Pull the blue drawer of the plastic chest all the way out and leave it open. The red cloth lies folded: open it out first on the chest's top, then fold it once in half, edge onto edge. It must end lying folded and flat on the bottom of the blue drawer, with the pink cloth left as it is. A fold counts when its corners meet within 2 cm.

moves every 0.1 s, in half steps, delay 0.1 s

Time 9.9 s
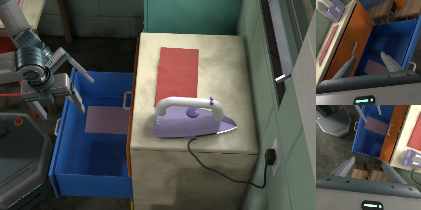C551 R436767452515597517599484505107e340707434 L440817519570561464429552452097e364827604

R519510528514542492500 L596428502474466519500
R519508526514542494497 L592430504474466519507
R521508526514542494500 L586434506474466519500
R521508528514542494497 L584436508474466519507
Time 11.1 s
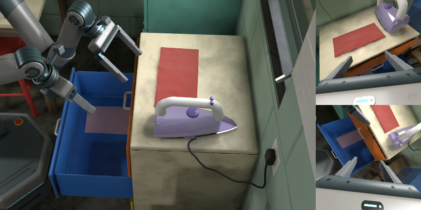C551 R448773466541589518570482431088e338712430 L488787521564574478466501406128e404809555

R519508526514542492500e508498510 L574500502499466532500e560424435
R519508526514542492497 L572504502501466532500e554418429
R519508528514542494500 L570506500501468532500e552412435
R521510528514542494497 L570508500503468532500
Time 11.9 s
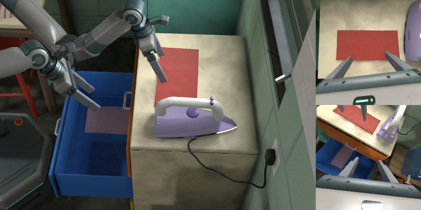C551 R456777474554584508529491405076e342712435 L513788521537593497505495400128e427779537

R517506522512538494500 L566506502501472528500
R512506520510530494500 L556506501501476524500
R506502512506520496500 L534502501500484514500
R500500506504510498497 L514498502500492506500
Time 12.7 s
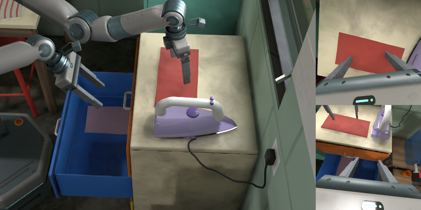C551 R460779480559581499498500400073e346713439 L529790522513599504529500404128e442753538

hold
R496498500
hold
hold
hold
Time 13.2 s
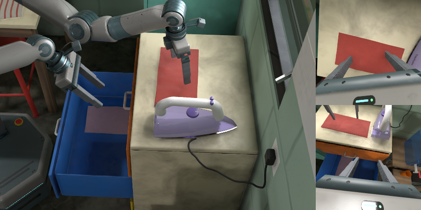C551 R460779480559581499499500400073e346713439 L529790521513599504529500404128e442753538

hold
R494496500 L492498500
R492496500
hold
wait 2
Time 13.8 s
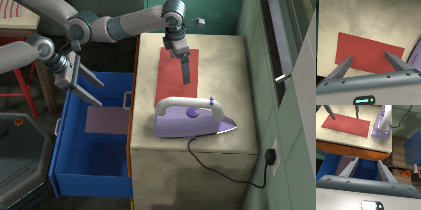C551 R460779480559581499499500400073e346712439 L529791521513599504529500404128e442754538

L498512504
L498526504500498500500
L498534504
L498530502
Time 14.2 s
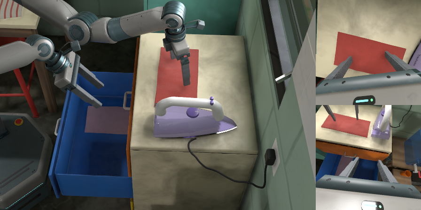C551 R460779480559581499499500400073e346712439 L529794522513599504529500404128e442755538

L498524502
L496520502
L494512504500508498500
L492504504500518498500
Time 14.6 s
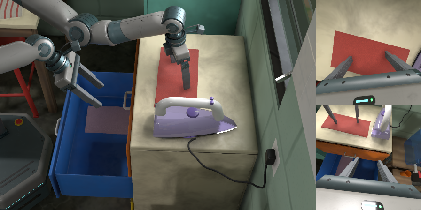C551 R460779480559581499499500400073e346712439 L529798522513599504529500404128e441757539

L492500506500530500500
L492500506500536500500
L492500504500542500500
L490500502500544500500
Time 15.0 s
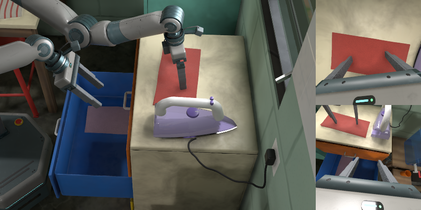C551 R460779480559581499499500400073e346713439 L528799523514599502513500401128e441760540

L490500498498544500500
L490500494498544500500
L492500492500544500500
L492500490500544500500
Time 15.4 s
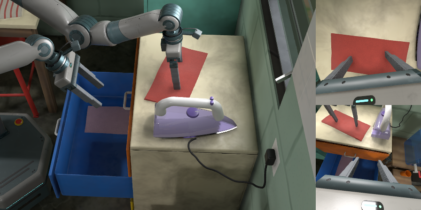C551 R460779480559581499499500400073e346713439 L527799522514599498487500401128e440763542

L492500486498544500500
L492500482498544500500
L491500476498544500500
L491500470500544500500
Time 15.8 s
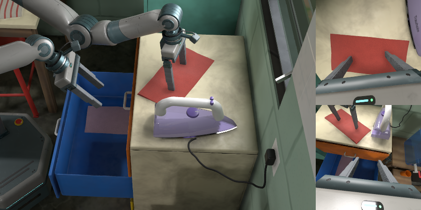C551 R460779480559581499499500400073e346713439 L526799520513599495462500408128e441763544

L493500464498544500500
L493500460498544500500
L491500458498544500500
L489500456498544500500
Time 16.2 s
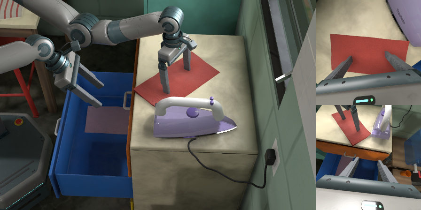C551 R460779480559581499499500400073e346713439 L526799515511599492442500418128e442762544

L489500452498544500500
L491498450498544500500
L491500450498544500500
L491500450498542500500
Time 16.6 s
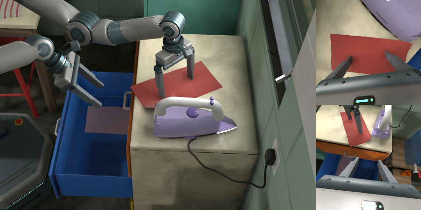C551 R460779480559581499499500400073e346713439 L525799506509599489421500439128e442758542

L491500456498538500500
L491500464500532500500
L491500476
L492500488498510500500
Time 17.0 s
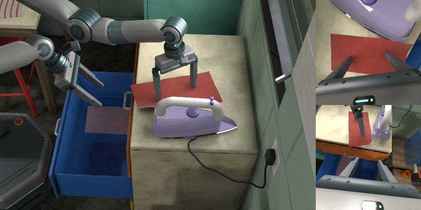C551 R460779480559581499499500400073e346713439 L524799499506599488410500457128e443753540

hold
hold
hold
hold
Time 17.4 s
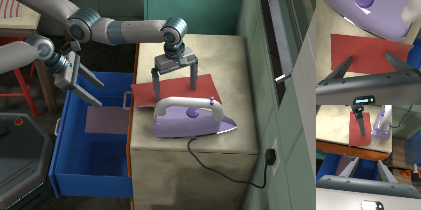C551 R460779480559581499499500400073e346713439 L524799498506599487409500459128e443753540

L494500502500504500500
L494502506500508500500
L494502514500516500500
L494502518500522500500
L494502518500522500500
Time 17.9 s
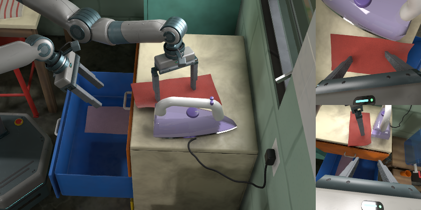C551 R460779480559581499499500400073e346713439 L524799499506599487407500463128e443753540

L494502516500518502500
hold
hold
hold
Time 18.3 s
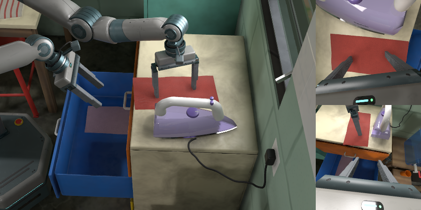C551 R460779480559581499499500400073e346713439 L524799501504599486404500473128e444753542

hold
R514504514500500494500 L494502502500500500500
R533508529500498490500
R555518549500496482500
R569520560501494478500 L496498504500500502490
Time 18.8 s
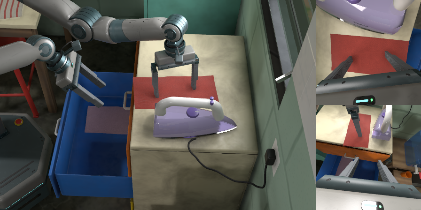C551 R462780482561579499499500400073e348714441 L523799501504599486404501474128e444754542

R578526570501492474500e543552557 L496480504500498500490
R582524572501492472500 L496460502500496500490
R582526574499494472500 L496440500498492498482
R580522572501494472500 L494434500498488498460
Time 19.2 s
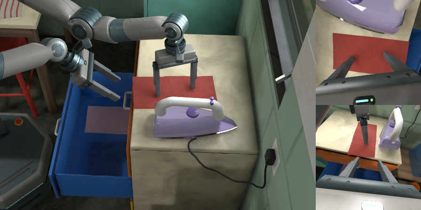C551 R476785493571571503503501400073e354722450 L524797502504599486404500473114e444754542

R570520566501494474500 L494450502498490498500
R557516553501494478500
R535510533
hold
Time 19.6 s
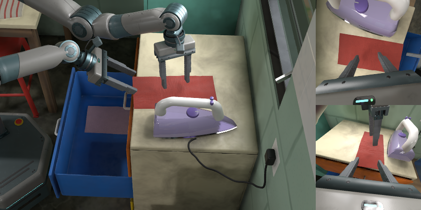C551 R488788503579561505506500400073e360732461 L523788502506599485405501468074e445751541

R502498504
L494496500
hold
hold
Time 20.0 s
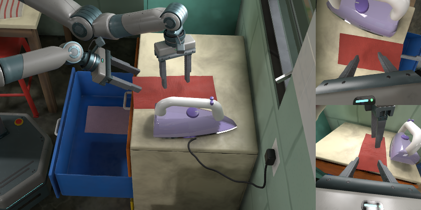C551 R491789506582557506508500400073e361734464 L524788502506599485405501468074e445751541

L498496500500498498500
L502494500500494496500
L508492498502488494500
L514488498502482494500e504480504
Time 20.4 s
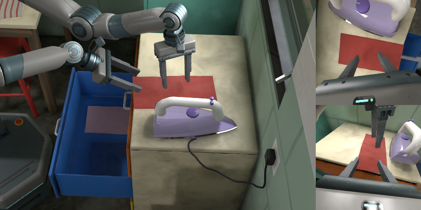C551 R491789506582557506508500400073e361734464 L524788502507599486406502466074e445751541

L522486497502474492500e508476510
L528482499500468488500e516478516
L534484497500462486500e516478520
L538482497498458486500e512476518
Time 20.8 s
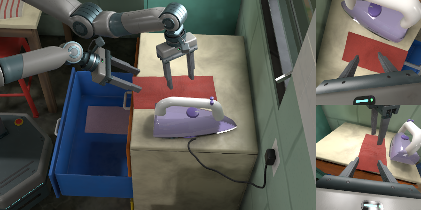C551 R491789506582557506508500400073e361734464 L529786501515598488413507451074e446749542

L540484499496452484500e516476516
L542486499494448482500e514478518
L544490503492446482500e517476524
L544494507490446482500e519474524
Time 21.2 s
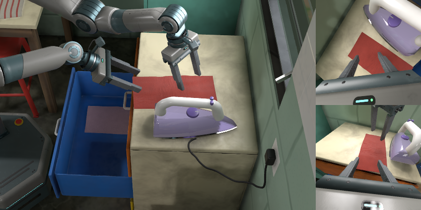C551 R491789506582557506508500400073e361734464 L537784501527596493432514428074e448747546

L542496511488446484500e515474524
L540500515486446484500e515478522
L538504519484446484500e514482520
L537506521484448486500e508482518
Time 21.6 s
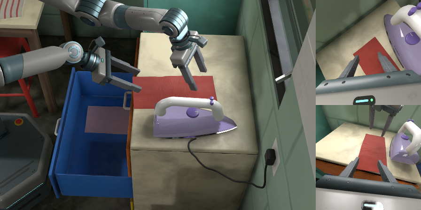C551 R491789506582557506508500400073e361734464 L545784502537593497460513409074e451744551

L533508523484452486500e510484516
L529508525486456488500e506482518
L525508525486462490500e506484512
L521508524488468492500e504484510
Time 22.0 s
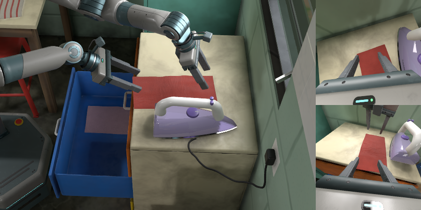C551 R491789506582557506508500400073e361734464 L551786506545589501488507401074e453742555

L517506522490474492500e504488504
L508504516492482494500e502494504
L504500510494488496500e500492496
hold
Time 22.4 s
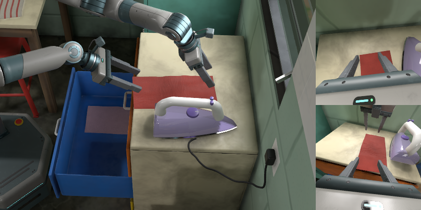C551 R491789506582557506508500400073e361734464 L555788510548588502504501400074e454741558

hold
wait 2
R496496500 L494496502
Re504500506 Le498498488
Re504504506 L494494502e500502486
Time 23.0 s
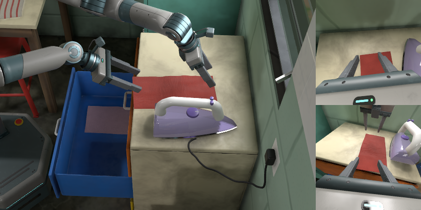C551 R491789506582557506507500400073e361734464 L555788510548588502505500400074e454741559

R496496502e504508504 Le500506486
Re504514502 Le500510484
Re502516500 Le500512484
Re502518500 Le500514484
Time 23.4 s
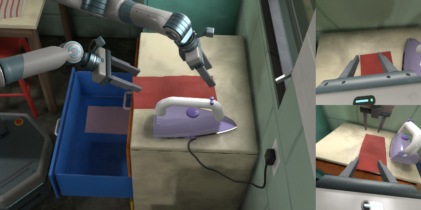C551 R491789506582557506507500400073e361735463 L555788510548588502505500400074e454743559

Re502518500 Le500514484
Re502518502 Le500514484
Re502518502 L494496502e500512484
Re502516502 L494498500e498508484
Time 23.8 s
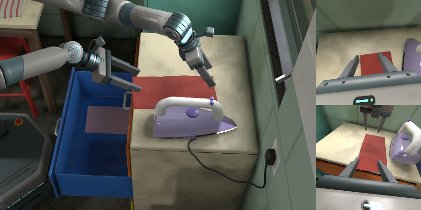C551 R491789506582557506507500400073e361738463 L555788510548588502505500400074e455746558

R494498500e502514504 Le498504484
hold
hold
hold
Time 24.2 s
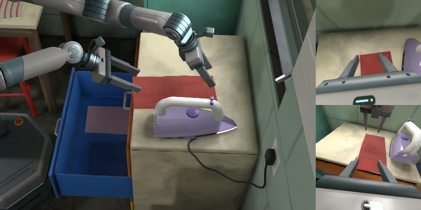C551 R491789506582557506508500400073e361739462 L555788510548588502505500400074e455748557

hold
R502516502 L494520500500504502500
R508530504 L492542496500506504500
R508538504 L492552496500508506500
R506534502498500498500 L492548498
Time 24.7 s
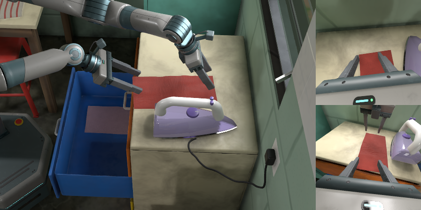C551 R492792506582557506508500400073e361741463 L555792509547588501503500400074e455750557

R500532502 L494536500
R498526502 L492528502
R496518500 L494516502500500500500
hold
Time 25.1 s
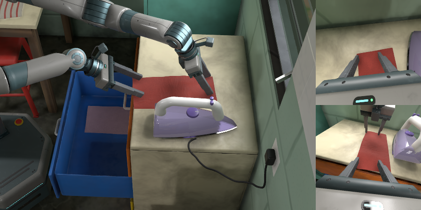C551 R493797506582556506508500400073e362745465 L554798509546589500501500400074e454753557

hold
hold
hold
R496514500500500504490 L496514502500500502490
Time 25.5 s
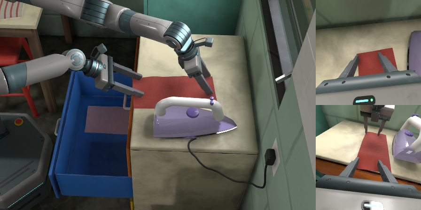C551 R493797506583555506508500400073e362746465 L554798509547588500501500400074e454753557

R496512500500500502490 L494512502500500500490
R498512500500500502493 L492512502500500500490
R498512500500500500490 L492512502502500498490
R498512500500500500490 L492512500502500498492
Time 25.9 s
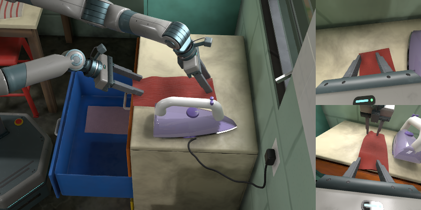C551 R493797507583555506508500400055e362747465 L554798509547588500501500400056e454754558

R496512498500500500490 L492512500502500498490
R496512498500502500500 L492512502
R496512500500502500490 L492512502500500500490
L492512502500500500500
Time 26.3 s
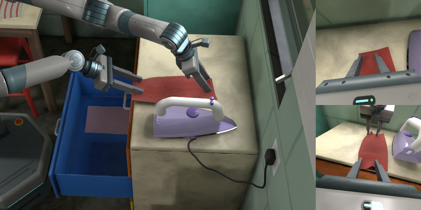C551 R493797506585553506507500400040e361748464 L553798509549587501501500400040e454756560

R498512500500500500490 L492512502500500498490
L492512502
R498512500500500500490 L494512504502500498490
R498512500500500500500 L494512502
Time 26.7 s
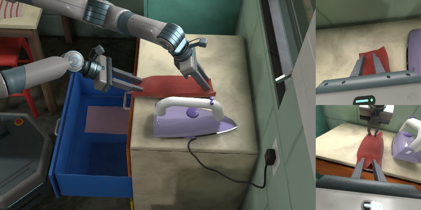C551 R493797506586551506507500400026e361749464 L552798509551586500501500400025e455759562

R496512500500500500490 L494512504502500498490
R496512500500500500500 L492512502
R496512500500500500490 L494512502500500498490
R496512500500500500490 L494512502500500498490
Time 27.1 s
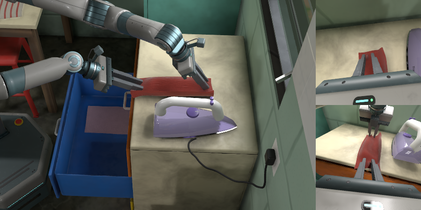C551 R493797507587550506507500400020e361750463 L552798509553585500501500400021e455760564

R496512498500500500490 L494512502500500498490
R496512498500500500500 L494512502502500498490
R496512498500500500500 L494512502502500500490
R496510498 L496510502502500500500
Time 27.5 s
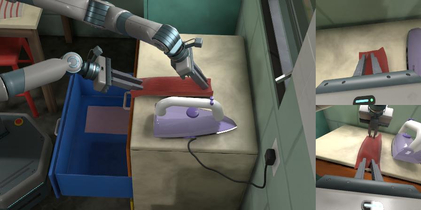C551 R493797507588548506507499400020e360752463 L551798509555584500501500400020e455762566

hold
R498506498 L498506502
R496502498 L498504502
R496492500 L498492502
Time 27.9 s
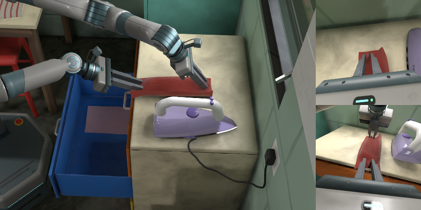C551 R493797507588547506507500400020e360753462 L551797509555583501501500400017e455763566

R496480500500500502492 L498480500500500502491
R496468502500500502494e506470502 L496468500500500500492
R494462502e506468502 L494460502500500500494
R494468502e502478502 L494468502
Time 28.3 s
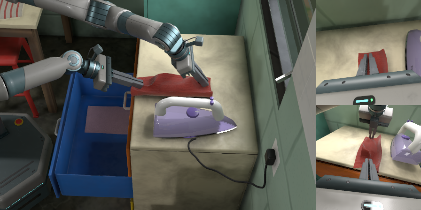C551 R494794506587548506507500400003e360750462 L551795509554584501501500400008e455761566

R494482500e502492504
Re500500504
hold
hold
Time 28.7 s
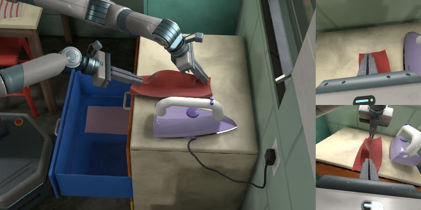C551 R493791506587549506507500400003e360747461 L551792509554584501501501400004e455759565

hold
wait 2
R498476494 L498476494500500498500
R498452486 L502452486500498496500
R499424478e498446492 L503424478
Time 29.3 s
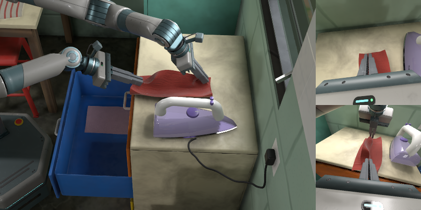C551 R493790506587549506507500400003e360747461 L551791509554584501501501400004e455759565

R497412474 L505410474500498494500
R499404470 L505402472500498494500
R499404470 L505400470500498494500
R501404470e494438498 L505400470500496492500
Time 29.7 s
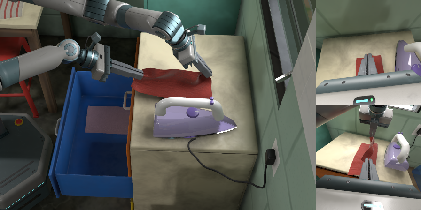C551 R494776502587548506507500400003e359736459 L553778504557582501502500400003e455750559

R501402470e492436500 L505400468500496488500
R501402466 L503402470502498484500
R501402464 L503400470502498480500
R501404464 L501400468501498478500
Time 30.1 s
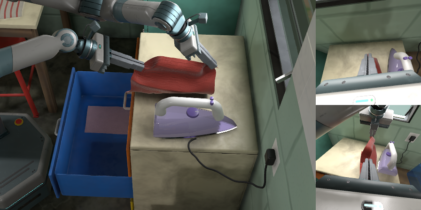C551 R495760496587549506507500400003e358725458 L554761499561579503504500400003e453738550

R501406466 L501404468499498476500
R499416470 L499416472499498478500
R497432476 L500430480500498482500
R498458486500500498500 L498456488502500488500
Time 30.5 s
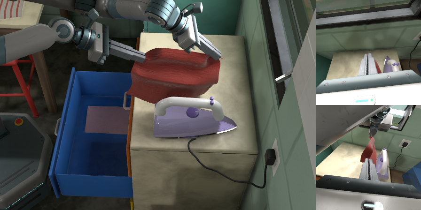C551 R496744490587549506507500400003e356717458 L555745493571571504505500400003e451731545

R496480494 L498476494
R496494498
hold
hold
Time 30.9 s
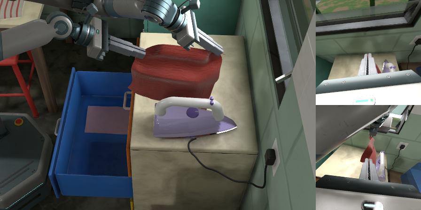C551 R496739488587548506507500400003e356715458 L556739491574567504505501400003e450728543

hold
hold
L492498502
L492500504
